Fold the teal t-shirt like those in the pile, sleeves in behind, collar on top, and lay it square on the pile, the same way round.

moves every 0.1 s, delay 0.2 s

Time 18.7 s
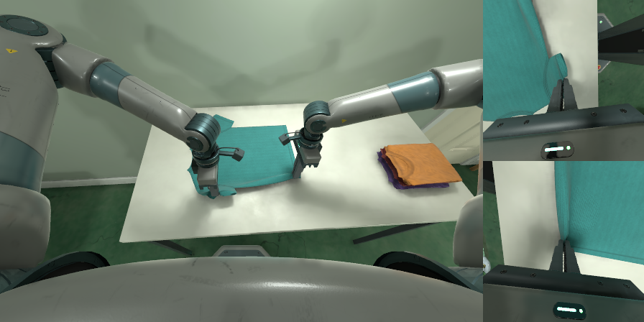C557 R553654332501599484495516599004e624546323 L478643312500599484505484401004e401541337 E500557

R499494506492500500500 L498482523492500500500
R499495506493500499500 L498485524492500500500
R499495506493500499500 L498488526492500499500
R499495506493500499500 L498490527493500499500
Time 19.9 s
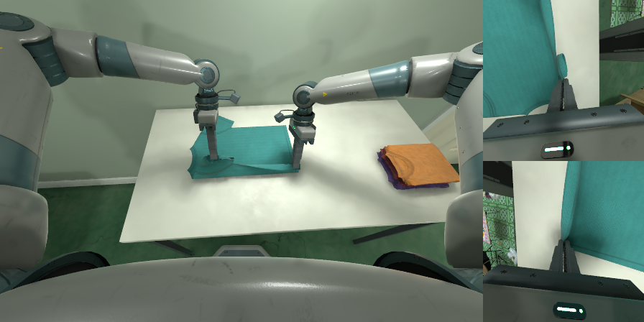C557 R553650340502590457495543590004e614549330 L477633341502590456504456411004e403545338 E500557

hold
R500499498500500500500
hold
hold
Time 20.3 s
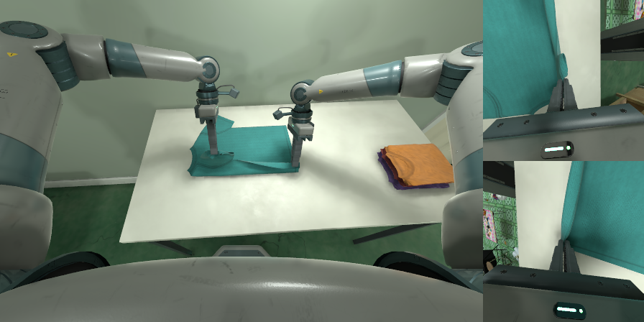C557 R553650341503589454496546589004e613550330 L476633344502588453504453412004e404546338 E500557

hold
hold
hold
R500500501497500500500 L499502507497500500500
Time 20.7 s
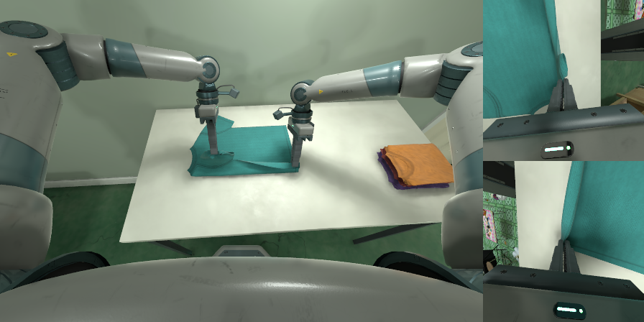C557 R553650341503589454495546589004e613550330 L476634344502588453504453412004e404546338 E500557

R500501504495500500500 L499506516495500500500
R499502506493500500500 L499510521493500500500e521514507
R499502506493500499500e488508505 L499512521494500500500e522516507
R499502504494499499500e484508508 L498513519494500500500e521517505
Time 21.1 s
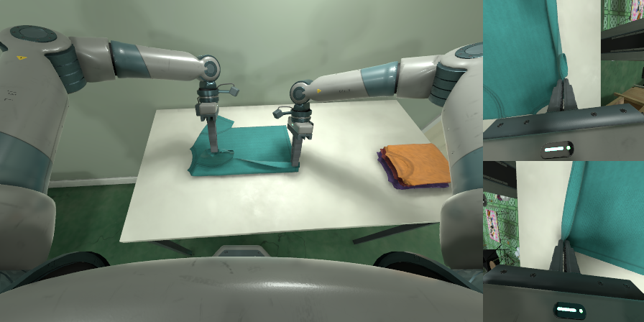C557 R553651343502586449496551586004e611552331 L476636349503586449504449414004e407549339 E500557

R499502503494499499500e484508507 L498513517494500500500
R499502503494500499500 L498515515494500500500
R500502503493500499500 L499516515494500500500
R500503503493500500500 L499518513494500500500
